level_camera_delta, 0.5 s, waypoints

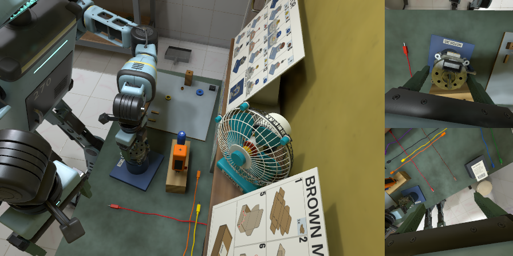R -191 519 154, 0 100 0, -45 0 -89, 110. L -127 794 487, 0 100 0, 38 0 93, 85. Base. Camera 943, 7 81 59, 100 -9 0

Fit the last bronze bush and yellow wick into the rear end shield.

R500500500500499500500 L516425538501454500500 B500500500
